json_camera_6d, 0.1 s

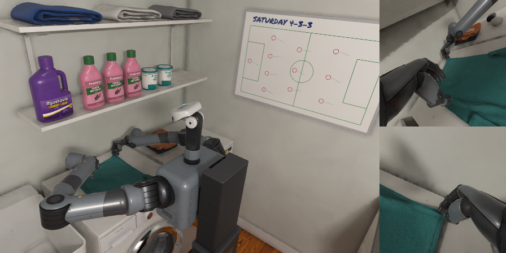R -497 185 1753, -35 91 23, -76 -42 49, 0, tips 15 53 118, 24 53 123, 6 58 126, -13 50 121. L -500 237 1372, 0 77 63, 8 63 -77, 45, tips 17 -16 124, 26 -77 124, 6 -78 124, -15 -77 121. Base. Camera 1013, 6 -89 -45
{"right": {"position": [-0.497, 0.185, 1.753], "rotation": [-0.544, 0.005, -0.839, -0.763, -0.418, 0.493], "gripper": 0.000, "thumb": [0.015, 0.053, 0.118], "index": [0.024, 0.053, 0.123], "middle": [0.006, 0.058, 0.126], "ring": [-0.013, 0.050, 0.121]}, "left": {"position": [-0.500, 0.237, 1.372], "rotation": [0.996, -0.053, 0.065, 0.084, 0.632, -0.770], "gripper": 0.045, "thumb": [0.017, -0.016, 0.124], "index": [0.026, -0.077, 0.124], "middle": [0.006, -0.078, 0.124], "ring": [-0.015, -0.077, 0.121]}, "base": [0.000, 0.000, 0.000]}

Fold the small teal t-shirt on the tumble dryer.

{"right": {"position": [-0.497, 0.186, 1.753], "rotation": [-0.546, 0.006, -0.838, -0.764, -0.414, 0.495], "gripper": 0.000, "thumb": [0.021, 0.072, 0.106], "index": [0.023, 0.036, 0.115], "middle": [0.006, 0.044, 0.119], "ring": [-0.013, 0.050, 0.121]}, "left": {"position": [-0.500, 0.237, 1.372], "rotation": [0.996, -0.053, 0.065, 0.084, 0.632, -0.770], "gripper": 0.045, "thumb": [0.017, -0.016, 0.124], "index": [0.027, -0.077, 0.124], "middle": [0.006, -0.078, 0.124], "ring": [-0.016, -0.077, 0.121]}, "base": [0.000, 0.000, 0.000]}
